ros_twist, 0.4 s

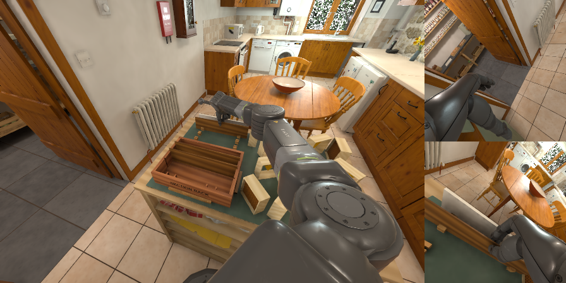R 610 -582 90, 0 0 -100, 51 -86 0, 0, tips 15 38 124, 24 52 126, 7 53 125, -10 41 59, -21 39 55. L 459 428 530, 0 0 -100, -100 0 0, 96, tips 15 12 123, 21 -106 124, 4 -106 125, -13 -107 122, -28 -104 102. Base. Head -40 41. Camera 59 -54 616, 57 -48 -66, -64 -77 0

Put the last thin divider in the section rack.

right_twist: {linear: {x: 0.000, y: -0.001, z: 0.070}, angular: {x: 0.00, y: 0.00, z: 0.00}}
right_gripper: {position: 0.000}
right_thumb: {thumb_x: 0.000, thumb_y: 0.000, thumb_z: 0.000}
right_index: {index_x: 0.000, index_y: 0.000, index_z: 0.000}
right_middle: {middle_x: 0.000, middle_y: 0.000, middle_z: 0.000}
right_ring: {ring_x: 0.000, ring_y: 0.000, ring_z: 0.000}
right_little: {little_x: 0.000, little_y: 0.000, little_z: 0.000}
left_twist: {linear: {x: 0.000, y: 0.000, z: 0.000}, angular: {x: 0.00, y: 0.00, z: 0.00}}
left_gripper: {position: 0.096}
left_thumb: {thumb_x: 0.000, thumb_y: 0.000, thumb_z: 0.000}
left_index: {index_x: 0.000, index_y: 0.000, index_z: 0.000}
left_middle: {middle_x: 0.000, middle_y: 0.000, middle_z: 0.000}
left_ring: {ring_x: 0.000, ring_y: 0.000, ring_z: 0.000}
left_little: {little_x: 0.000, little_y: 0.000, little_z: 0.000}
cmd_vel: {linear: {x: 0.000, y: 0.000}, angular: {z: 0.000}}
head: {pan: 0.00, tilt: 0.00}
